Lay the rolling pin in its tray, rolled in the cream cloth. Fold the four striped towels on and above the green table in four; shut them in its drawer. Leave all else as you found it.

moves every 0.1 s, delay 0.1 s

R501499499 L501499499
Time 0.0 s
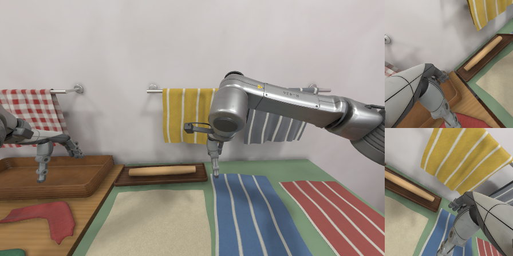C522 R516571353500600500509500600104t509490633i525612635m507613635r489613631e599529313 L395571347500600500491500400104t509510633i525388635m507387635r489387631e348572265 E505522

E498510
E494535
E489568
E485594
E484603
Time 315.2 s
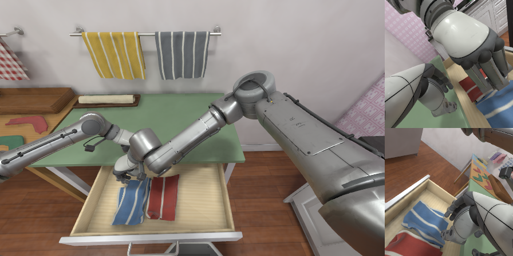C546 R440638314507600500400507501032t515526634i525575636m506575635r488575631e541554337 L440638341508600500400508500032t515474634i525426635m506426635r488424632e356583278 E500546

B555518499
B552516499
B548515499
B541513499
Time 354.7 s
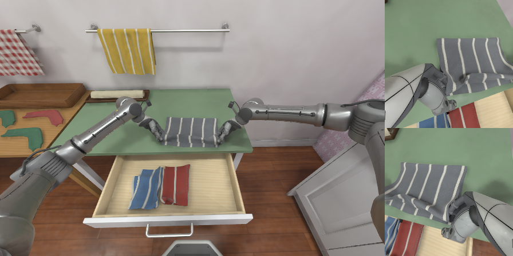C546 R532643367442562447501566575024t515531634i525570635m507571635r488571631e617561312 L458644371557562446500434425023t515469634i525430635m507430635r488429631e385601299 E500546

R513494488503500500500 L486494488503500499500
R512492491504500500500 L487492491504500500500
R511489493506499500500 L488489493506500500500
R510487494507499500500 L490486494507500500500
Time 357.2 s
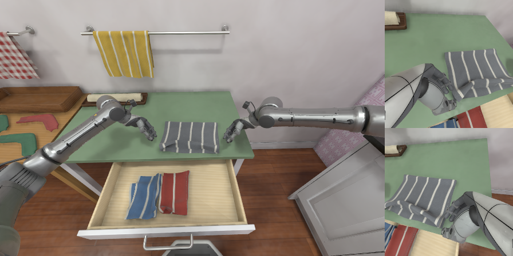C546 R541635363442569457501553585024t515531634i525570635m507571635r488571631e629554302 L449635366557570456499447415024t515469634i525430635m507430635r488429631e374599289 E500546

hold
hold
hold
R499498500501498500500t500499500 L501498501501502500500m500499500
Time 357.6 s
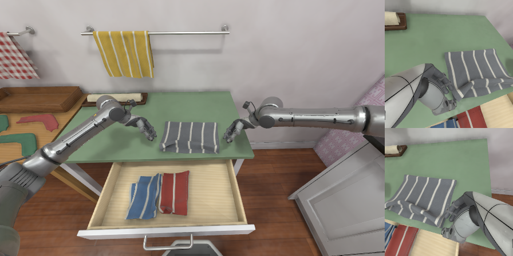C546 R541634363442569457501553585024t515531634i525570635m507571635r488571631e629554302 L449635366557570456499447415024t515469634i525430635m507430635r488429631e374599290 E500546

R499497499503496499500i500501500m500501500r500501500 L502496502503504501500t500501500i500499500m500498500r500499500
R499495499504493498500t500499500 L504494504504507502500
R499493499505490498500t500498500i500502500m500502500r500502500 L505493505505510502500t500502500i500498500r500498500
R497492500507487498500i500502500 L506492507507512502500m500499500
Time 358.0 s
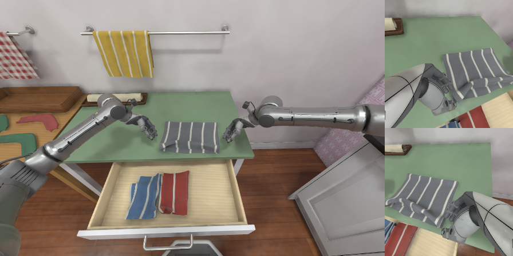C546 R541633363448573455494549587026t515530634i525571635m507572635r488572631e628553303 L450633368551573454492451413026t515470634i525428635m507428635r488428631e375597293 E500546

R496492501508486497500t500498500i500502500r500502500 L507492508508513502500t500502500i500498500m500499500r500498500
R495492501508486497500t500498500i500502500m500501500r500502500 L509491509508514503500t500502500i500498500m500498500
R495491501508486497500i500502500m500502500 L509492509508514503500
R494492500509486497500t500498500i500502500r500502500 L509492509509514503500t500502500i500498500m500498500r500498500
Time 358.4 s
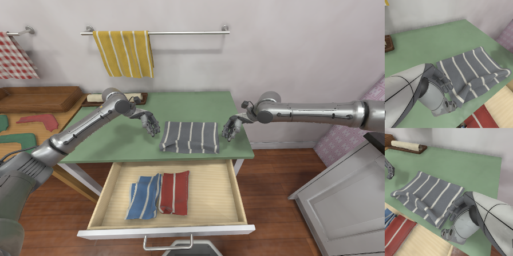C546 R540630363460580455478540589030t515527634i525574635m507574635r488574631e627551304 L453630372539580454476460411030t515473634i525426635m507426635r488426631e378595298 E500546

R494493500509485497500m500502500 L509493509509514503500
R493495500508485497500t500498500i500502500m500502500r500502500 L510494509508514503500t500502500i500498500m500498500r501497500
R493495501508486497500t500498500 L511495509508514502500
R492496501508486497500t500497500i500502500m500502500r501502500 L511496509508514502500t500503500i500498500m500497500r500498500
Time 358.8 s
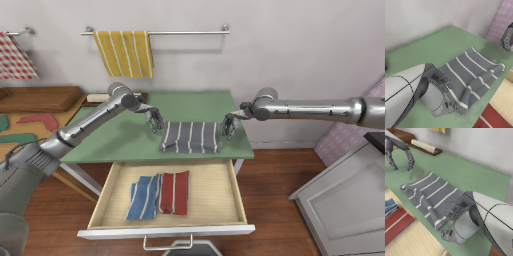C546 R537628364473586458461530587035t514526634i525576635m507576635r488577632e625551306 L456628376527586457460469414034t514474634i525424636m507424635r489423631e382592303 E500546

R492497501508486497500 L510497510508514502500t500502500m500499500
R492498501508485498500t500497500i500503500m500503500r500503500e490498510 L511498510508514502500t500503500i500497500m500497500r500498500
R491499502507485499500i500502500m500502500 L511498511508515501500t500501500i500498500m500499500
R489499502507486500500t500497500i500503500m500503500r500503500 L512498511508515501500t500503500i500497500m500497500r500497500
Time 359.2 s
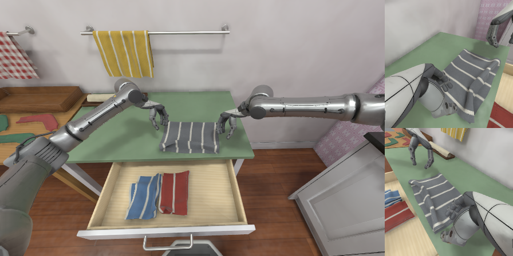C546 R535627365484591463444523580040t514523634i525579635m507579635r489579632e622549309 L460628381516591462443477421039t514477634i525421636m507421635r489421631e387591308 E500546

R487499502507486500500 L512498512508515500500t500501500i500499500m500499500r500498500
R487499502508486500500t500497500i500503500m500503500r500503500 L512499512508515500500t499504500i500497500m500497500r500497500
R485499503508485499500i500501500m500501500r500502500 L513499513507515500500t500501500i500499500m500499500r500499500
R484499504507485499500t500497500i500503500m500503500r500503500 L514499513507515501500t499504500i500497500m500496500r500497500
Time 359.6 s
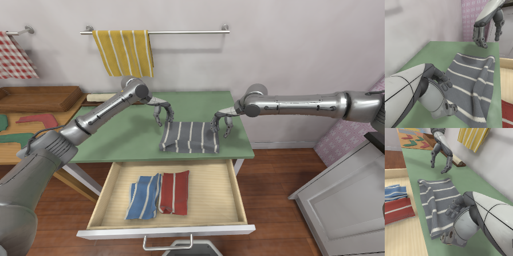C546 R530628367492595470429515569046t514520634i525582635m507582635r489582632e619550312 L465628387509595470427485433045t514480634i525419636m507419635r489418631e393589313 E500546

R482499504507486500500t500499500i500501500m500501500r500501500 L514499513508515501500t500501500i500499500m500499500r500499500
R481500504507486500500t499497500i500503500m500503500r500503500 L514500512508515500500t499504500i500496500m500496500r500496500
R481500504508486499500t500499500i500501500r500501500 L515500512508515500500t500501500i500499500m500499500r500499500
R480500505508485499500t499496500i500504500m500504500r500504500 L516500512508515500500t499504500i500496500m500496500r500496500
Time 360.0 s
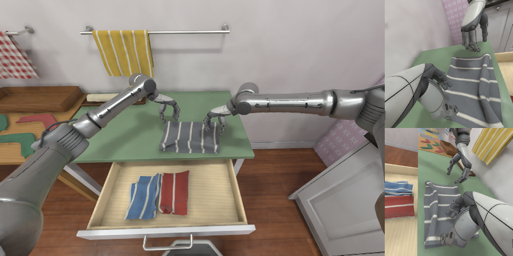C546 R522628370498598479416510554051t513517634i525584635m507585635r489585632e613552316 L471628393502598479415491449051t513483634i525416636m507415635r489415631e401587318 E500546

R480500505507485500500t500499500i500501500m499501500r500501500 L517500511508515500500t500501500i500499500m500499500r500499500
R480500506507486500500t499496500i500504500m499503500r500504500 L518500510507515500500t499504500i500496500m500496500r500496500
R479501506507486500500t500499500i500501500m500501500r500501500e480504512 L519501509507515501500t500501500i500499500m500499500r500499500
R477505506506486500500t499497500i500503500m500503500r500503500e478506512 L521504508506515500500t499504500i500496500m500497500r500496500
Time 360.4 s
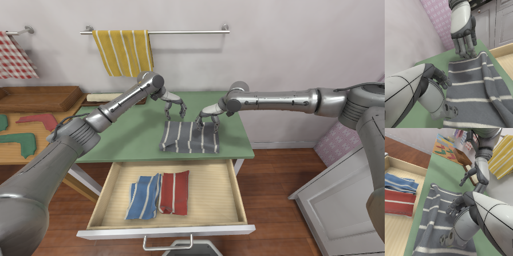C546 R514629373501599489407505536057t513514634i525587635m506587635r489588632e606554321 L478629398498599488405495468057t513485634i525413636m507412635r489412631e410585323 E500546

R476509507505487501500t500499500i500501500m500501500r500501500e473511514 L522508507506516499500t500501500i500499500m500499500r500499500
R474516508505487502500t499497500i500503500m500503500r500503500 L524513507505516498500t499503500i500497500m500497500r500497500
R473520509505487502500t500499500i500501500m500501500r500501500 L526518507504516498500t500501500i500499500m500499500r500499500
R474522509504488501500t500497500i500503500m500503500r500503500 L525519506504514498500t500503500i500497500m500497500r500497500
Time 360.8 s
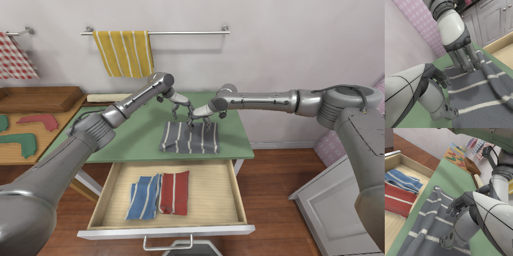C546 R504636377501600496402502518061t512512634i525590635m506590635r489590632e596560326 L488635402499600495401498490061t512488634i525410636m507410635r489410631e423583327 E500546

R476520508504490501500t500499500i500501500m500501500r500501500 L523518504504512498500i500499500m500499500r500499500
R481516505503493501500t500498500i500502500m500502500r500502500 L517513502503510499500i500498500m500498500r500498500
R486510503503495501500 L512509500502507500500t500501500
R493504502 L506503499502503500500
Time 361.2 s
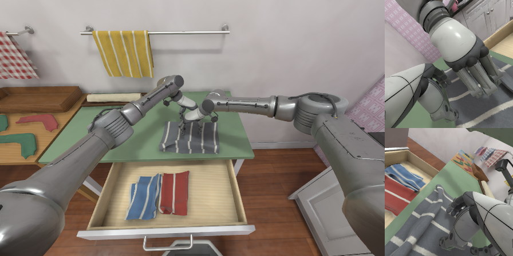C546 R496643380500600499400500506065t512511634i525591635m506592635r489592632e586567328 L495641404500600499400500505065t512490634i525408636m507408635r489408631e436582328 E500546

R498501500501499500500t500499500 L502501498
R500499499
hold
hold
hold
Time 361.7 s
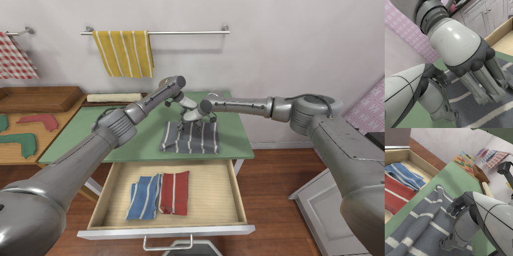C546 R495643380500600500400500505066t512510634i525592635m506592635r489592632e585567328 L496642404500600500400500505066t512490634i525408636m507408635r489407631e437582329 E500546

hold
L499498497
hold
hold
hold
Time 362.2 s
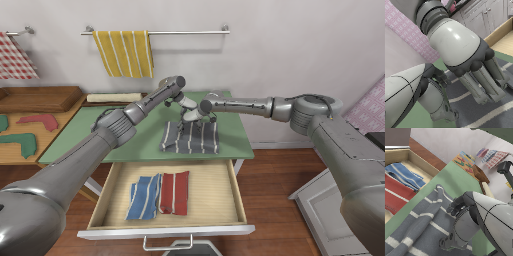C546 R495643380500600500400500505066t512510634i525592635m506592635r489592632e585567328 L496642404500600500400500505066t512490634i525408636m507408635r489407631e436582328 E500546

R500502498 L500501497
R500505498 L500503497
R500509497 L500506497
R499511497 L501508497500501500500
R499512495 L500509496
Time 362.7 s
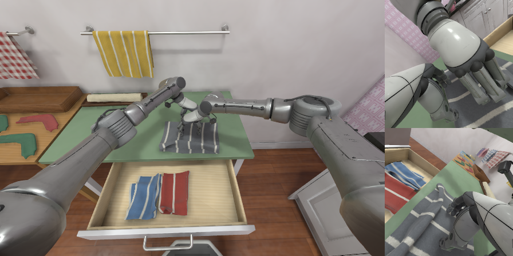C546 R495646380500600500400500505066t512510634i525592635m506592635r489592632e585570328 L496644403500600500400500505066t512490634i525408636m507408635r489407631e438583328 E500546

R499510494 L500508495
R499506491 L499506494
R499502489e501500500 L500504494
R499500486e504498499 L499502494
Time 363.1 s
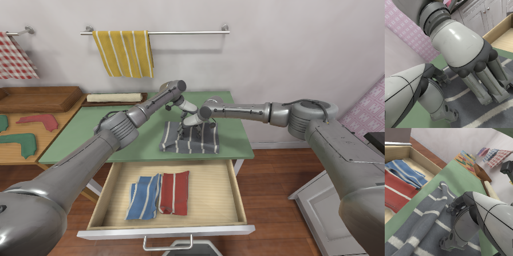C546 R495650377500600500400500505066t512510634i525592635m506592635r489592632e586571327 L496648402500600500400500506066t512490634i525408636m507408635r489407631e437585327 E500546

R499500485e504499499 L499502493
R499500484 L499501493
R499499484 L500500494
R500499486 L500499495
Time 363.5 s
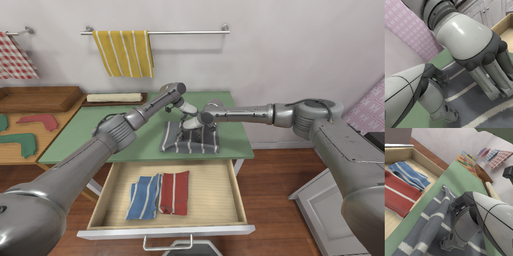C546 R495650372500600500400500505066t512510634i525592635m506592635r489592632e589570326 L496649400500600500400500506066t512490634i525408636m507408635r489407631e435587326 E500546

R500499490 L500499495
R500499494
hold
hold
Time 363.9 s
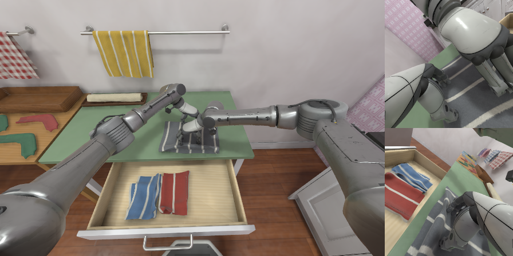C546 R494650369500600500400500505066t512510634i525592635m506592635r489592632e590570326 L496649400500600500400500506066t512490634i525408636m507408635r489407631e434588326 E500546

hold
R499501499 L500501498
R499502499 L500503499
R500502498 L499504499
R500502498 L499504499
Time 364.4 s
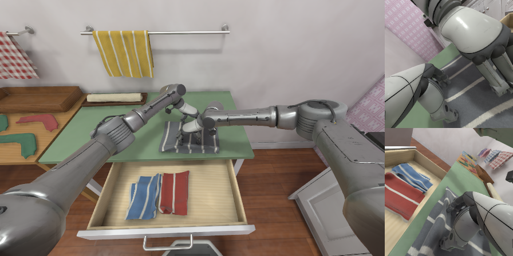C546 R494651369500600500400500505066t512510634i525592635m506592635r489592632e590570326 L496650400500600500400500506066t512490634i525408636m507408635r489407631e435588326 E500546

R500501498500500501500
hold
hold
hold
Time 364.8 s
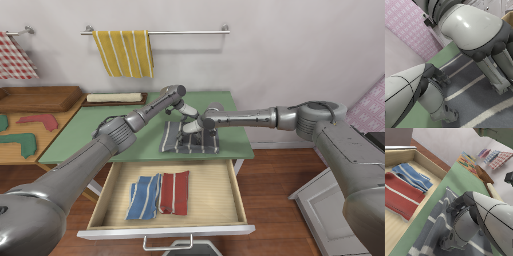C546 R494651369499600500400499505066t512510634i525592635m506592635r489592632e590571326 L496651400500600500400500506066t512490634i525408636m507408635r489407631e435588326 E500546

Lt500501500
R500500499 L500500498
R500501499 L500501498
R499502499
L499500498
R500501499 L499501498m499499500
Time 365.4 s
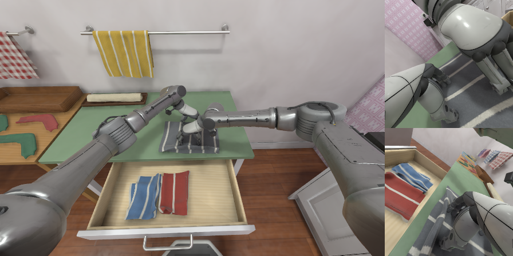C546 R494652369499600500400499505066t512509634i525592635m506591635r489592632e590572326 L496652400500600500400500506066t512491634i525408636m507408635r489407631e436588326 E500546

R500502499
Rm500501500 L499501498
R500502499
Li500499500
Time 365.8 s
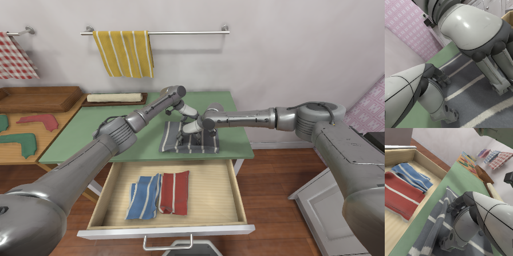C546 R494652369499600500400499505066t512509634i525592635m506592635r489592632e590572326 L496652400501600500400501506067t512491634i524408636m506408635r489407631e436588326 E500546

Rt500501500
Rm500502501
Ri499501500 Li501499500m500499501
Rt500502500i499498500m500499500r500498500 L500502498500499500500t500499500i501501500m500501501r500502500
R501502499499499500500t500505500i500497500r500495500 L499502498500498500500t500497500i500501500m500501500r500504500
R501502499499498499500t501512500i500493500m500497500r500494500 L498501499500498501500t501489500i499506500m500503500r500505500
R501502499500497499500t501519499i500490500m500495500r500495500 L497502499500497501500t501481498i499510499m500505499r500504500
R502502499500497500500t501521497i499488499m500493499r500496500 L498502499500497501500t501479497i499512499m500507499r500504500
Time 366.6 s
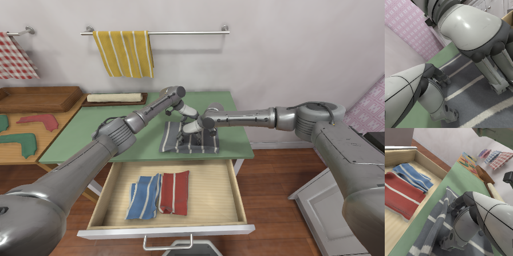C546 R494652369500600500400500504058t513515634i525588635m506590635r489587632e589572326 L496652400501600500400501504059t513485634i525410636m507410635r489412631e435589326 E500546

R502502498500497500500t501518497i499488499m500492500r500495500 L497502498500497500500t501482497i500513499m500509500r500506500
R502502498500497500500t500513497i500489498m500491499r500492500 L498501498500497500500t500487498i500512499m500509500r500508500
R502502498500497500500t499505499i500492499m500493500r500492500 L497501498500497501500t499494499m500508500r500508500
R502502499500497499500t499500501m500495500r500493500 L497502498500497501500t499499500m500506500r500508500
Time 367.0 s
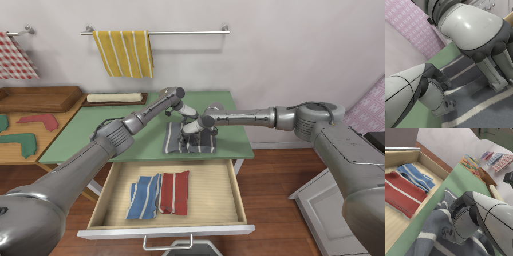C546 R495652369499600500400499499026t516535631i524575634m506579634r489580632e589572326 L496652400501600500400501499026t516465631i524424634m507420634r489419631e432591325 E500546

R502502499500497499500t498496502i500499501r500494500 L497502498500497501500t498503501r500507500
R502502499500497499500t498496502 L497502499500497500500t498504502i500501501r500505500
R503503499500497499500t499497501i501499501m500498501r500496500 L497502499500497500500t498505502m500501501r500504500
R503503499499497499500t499499500i500498500 L497503499500497501500t499502501i500501501m500502501
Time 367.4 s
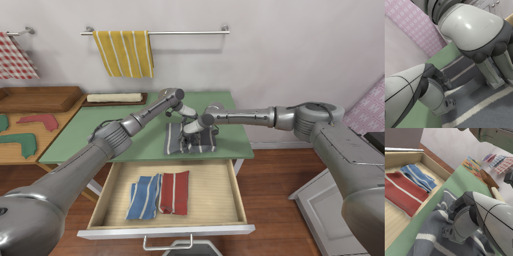C546 R496652369499600500400499495026t516533633i524574635m506576634r489573632e589572326 L495652400501600500400501495025t516467633i525426634m507425634r489427631e431592325 E500546

R502504499499497500500t499503499i500495499m500496500r500497500 L497503499500497501500t500496499i500504499m500504500r500503500
R502504499500497500500t500506499i500494499 L497503499500497501500t500494498i500506499
R503503499500497499500t500512497i500492498m500495499 L497503498500497501500t500489497i499508498m500505499r500502500
R503503499500497499500t500512496i499492498m500495499r500499500 L497503498500497501500t500489497i499508499m500504499r500502500
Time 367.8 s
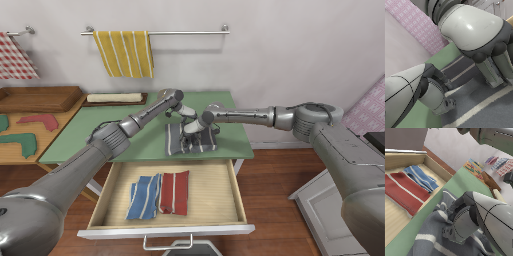C546 R496652369499600500400499491019t516536632i524570634m506572634r489570632e589573326 L494652400501600500400501491019t516464632i525430634m507428634r489430631e429593324 E500546

R502503499500497499500t500510497i499493498m500495499r500498500 L497503498500497500500t500490497i499507498m500504499
R502502498t499506498i500495499r500497500 L497502499500497500500t500492498i500506499m500503500r500502500
Rt499504500i500496500m500498501r500497500 L497502499t499495499m500503500r500502500
R501501499500499500500t499502500 Lt499496499r500502500
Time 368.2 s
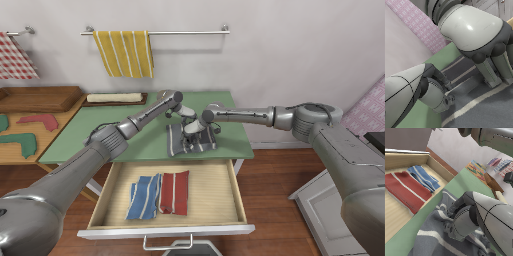C546 R497652369499600500401499488003t518546629i524563633m506567633r489567632e589573326 L494652400501600500401501488006t518455630i524435633m507432633r489433631e427594323 E500546

Rt499501500r500497500 Lt499499500i499504500m500503500r500503500
Rt498498501i500499500m500499500r500497500 Lt498502501i500502500m500502500
Rt498496502i500500501m500500501 Lt498504502i500500501m500501501
Rt498495502i500501501 Lt498504502r500502500
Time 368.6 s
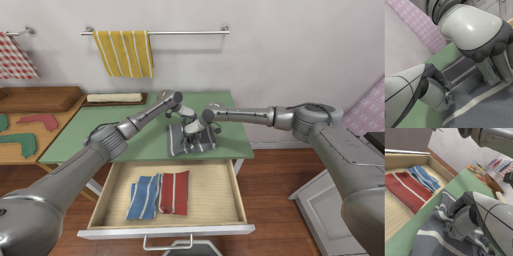C546 R497652369499600500401499487004t518544631i524563633m506566634r489564632e588573326 L494652400501600500401501487006t518457631i524436634m507433634r489436631e427594323 E500546

Rt498495502r500498500 Lt499504502
Lt499503501r500502500
Rt499496501i501502501
Rt499495501 Lt499503501i500499501
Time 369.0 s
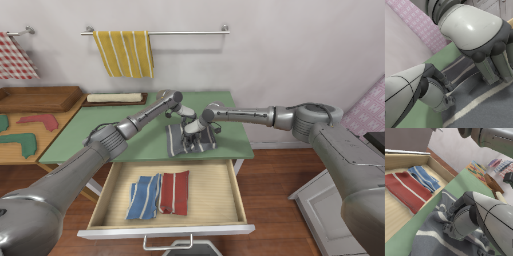C546 R497652369499600500401499487009t517540633i524563634m506566634r489562632e588573326 L494652400501600500401501487010t517461633i524436635m507434635r489438631e427594323 E500546

Rt499496501 Lm500501501r500501500
R500501498t499501500i500499500m500499500 L499501498t500497499i500501500m500502500
R500498498t500508498i499497499m500497500 L499499498t500491497i500505498m500504499r500501500
Rt501514496i499493498m500496499 L499498499t501487496i499507498m500504499r500501500
R500498499t501513496i499493498m500496499r500499500 Lt500490497
Rt500509497m500497499r500498500 L500498498t500492497
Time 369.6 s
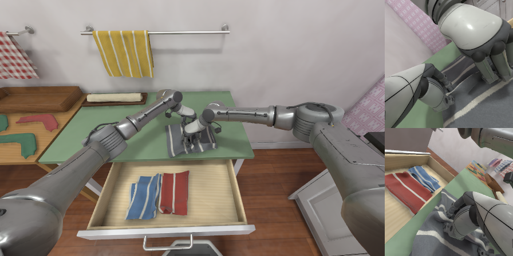C546 R497652369499600500401499487001t518545632i524561634m506563634r489562632e589573326 L493652400500600500401500487002t518455632i524438634m507437634r489439632e427593323 E500546

Rt500509496m500496499r500497500 Lt500493497i500506498m500503499r500501500
Rt500511496i499492498m500496499 Lt500490496i499508497m500504499
Rt500511496 Lt500490496r500501500
Rt500512496m500496499 Lt500489496r500501500
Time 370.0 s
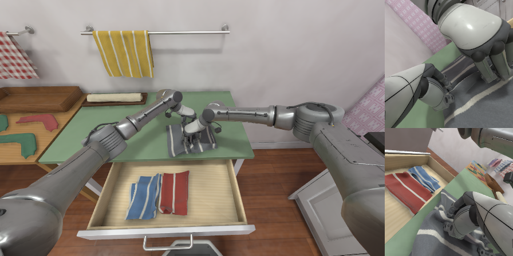C546 R497652369499600500401499487000t518544632i524560635m506562634r489559632e589573326 L493652400500600500401500487000t518454631i524438634m507439634r489440632e427594323 E500546

Rt501513495i499492497r500498499 Lt500489496i499509497r500501500
Rt501513495i499491497m500495499 Lt500489496m499503499r500501500
Rt501514495 Lt500489496r500501500
Rt501514495m500495498 Lt500489496m500504499r500501500
Rt501514495r500498500 Lt500488496
Rt501515494i499490496m500495498 Lt500488496i499510497r500501500
Rt501515494 Lt501488495
Rt501515494 Lt501488495m499505498r500502500
Rt501515494 L500500499t501487495i499511496
Rt501515494 Lt501487495
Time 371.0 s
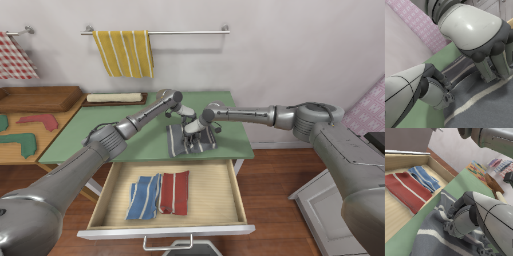C546 R497652369499600500401499487000t518544633i524560635m507561635r489557632e589573326 L493652400500600500401500487000t518454632i525438635m506439635r489443632e427594323 E500546

Rt501515494 Lt501487495
Rt501515494 Lt501487495
Rt501515494 Lt501487495
R500498499t501515494 L500498499t501487495
R500495499500501499500t501515494 L500496499t501487495
R499491499t501515494 L500492499500501500500t501487495
R499487498500502500500t501515494 L500487499500502500500t501487495
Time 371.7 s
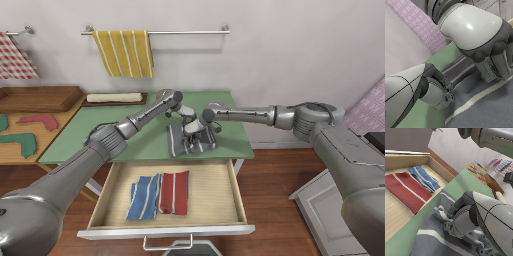C546 R497651369500600500401500488000t518544633i524560635m507561635r489557632e589572326 L494651400500600500401500487000t518454632i526439635m506439635r489443632e427593323 E500546

R499483499500502500500t501515494 L501482499500502500500t501487495m500505498
R499480499500503500500t501515494 L501480499500502500500t501487495
R498480499500503500500t501515494 L501479499500503501500t501487495
R498481498500503500500t501515494 L501481498t501487495
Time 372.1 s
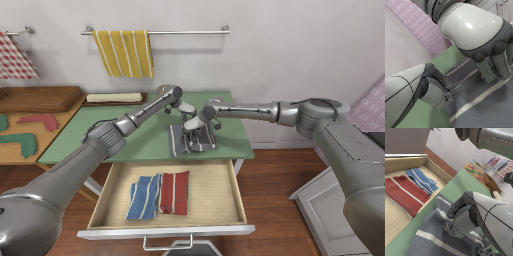C546 R497644369500600500400500491000t518544633i524560635m507561635r489557632e591568326 L494644400500600500400500491000t518454632i526439635m506440635r489444632e426590324 E500546

R498484499t501515494 L501483498500502500500t501487495r500501500
R499488499500501499500t501515494e498492502 L500487499t501487495
R499492499500501499500t501515494e499493501 L500491499500501500500t501487495
R500495499t501515494e498498501 Lt501487495
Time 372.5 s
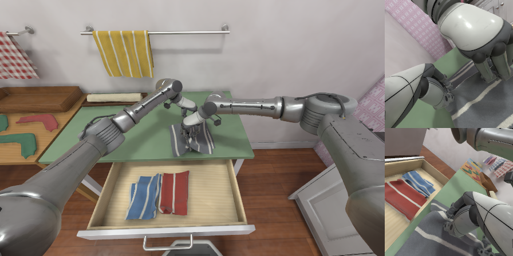C546 R496638369501600500400501494000t518544633i524560635m507561635r489557631e591564327 L494638400500600500400500493000t518454632i526439635m506440635r489444632e426588325 E500546

Rt501515494e499501500 Lt501487495i497511496
Rt501515494 Lt501487495
Rt501515494 Lt501487495
Rt501515494 Lt501487495i498512496m500505498
Rt501515494 Lt501487495
R499498498t501515494 L500497498t501486495
R499494498t501515494 L500494498500501500500t501486494r500501500
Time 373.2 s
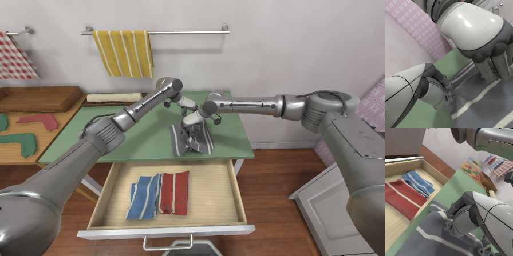C546 R496638369501600500400501494000t518544633i524560635m507561635r489557631e592563327 L494638400500600500400500494000t518454633i525439636m506440635r489444632e426587325 E500546

R500489498500501500500t501515494 L500489498t501486494i498512495m500506497
R500484497t501515494 L500484497t501485494
R500480496500501501500t501515494 L501479496500501500500t501485494
R500476496500502500500t501515494 L501475496500502500500t501485494
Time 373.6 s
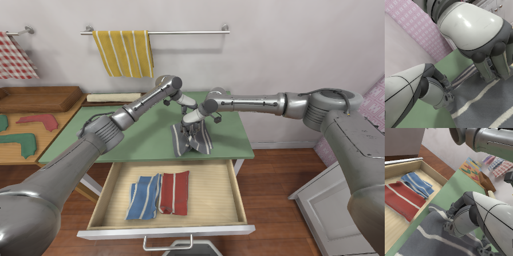C546 R496633368500600500400500495000t518544633i524560635m507561635r489557631e593561326 L495633399500600500400500494000t518454633i525438636m507440635r489445632e424585326 E500546

R500474496500502500500t501515494 L501473496500502500500t501486494
R499473495t501515494e503484500 L501473495500502500500t501486494
R499474495500501500500t501515494e501484501 L501473496500502499500t501486494
R500473496500502500500t501515494e502485500 L502473496500502499500t501486494
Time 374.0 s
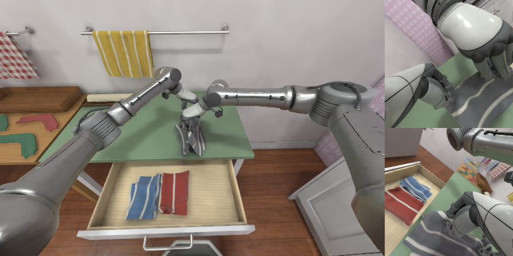C546 R496623367500600500400500497000t518544633i524560635m507561635r489557631e595554326 L495623398500600500400500497000t518454633i525438636m507440635r489445632e423581327 E500546

R500475496t501515494e502487500 L501475496500502500500t501486494
R500476497500502501500t501515494 L501476496t501486494e501487505
R499482496t501515494 L500481496500501500500t501486494
R499484497t501515494 L501483498500501500500t501486494
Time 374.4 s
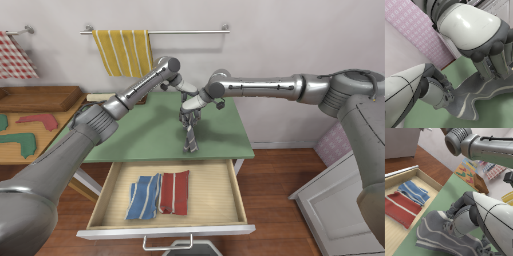C546 R496613366499600500400499500000t518544633i524560635m507561635r489557631e597547326 L496613397500600500400500500000t518454633i525438636m507440635r489445632e422576329 E500546

R500492497t501515494 L501492497t501486494
Rt501515494 Lt501486494
Rt501515494 Lt501485494
Rt501515494 Lt501485494
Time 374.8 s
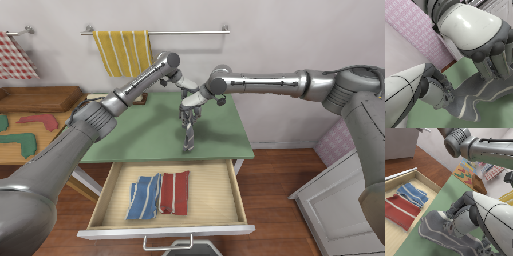C546 R496610366499600500400499500000t518544633i524560635m507561635r489557631e597546326 L496610397500600500400500500000t518454633i525439636m507440635r489445632e422575329 E500546

Rt501515494 Lt501486494
Rt501515494 Lt501486494
Rt501515494 Lt501485494
Rt501515494 Lt501485494
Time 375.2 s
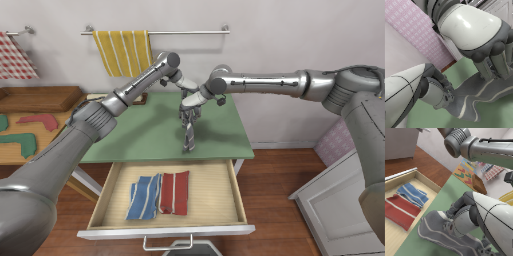C546 R496610366499600500400499500000t518544633i524560635m507561635r489557631e597546326 L496610397500600500400500500000t518454633i525439635m507440635r489445632e422575329 E500546

Rt501515494 Lt501486494
Rt501515494 Lt501486494
Rt501515494 Lt501485494
Rt501515494 Lt501485494
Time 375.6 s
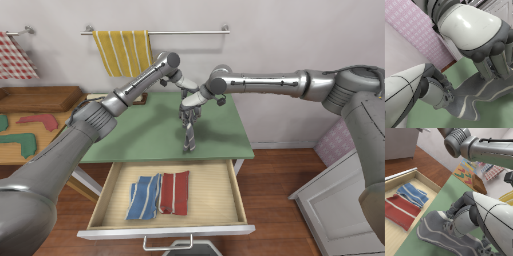C546 R496610366499600500400499500000t518544633i524560635m507561635r489557631e597546326 L496610397500600500400500500000t518454633i525439635m507440635r489445632e422575329 E500546

Rt501515494 Lt501486494
Rt501515494 Lt501486494
Rt501515494 Lt501485494
Rt501515494 Lt501485494
